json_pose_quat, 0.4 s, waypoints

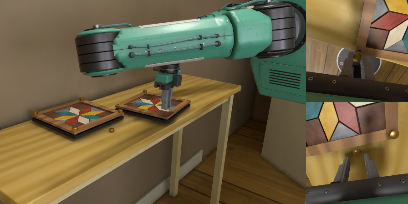R 582 -29 918, 0 0 -100, 99 16 0, 32. L 411 189 935, 0 0 -100, 20 -98 0, 17. Base. Camera -170 976 1280, 60 -73 -33, -76 -64 4
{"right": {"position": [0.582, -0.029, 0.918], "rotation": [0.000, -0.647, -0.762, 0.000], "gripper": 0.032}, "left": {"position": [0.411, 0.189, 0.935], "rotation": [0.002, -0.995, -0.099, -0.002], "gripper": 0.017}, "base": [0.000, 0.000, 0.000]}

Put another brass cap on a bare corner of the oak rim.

{"right": {"position": [0.580, -0.030, 0.914], "rotation": [0.001, -0.647, -0.763, 0.002]}, "left": {"position": [0.411, 0.185, 0.936], "rotation": [0.001, -0.995, -0.101, -0.002], "gripper": 0.000}}
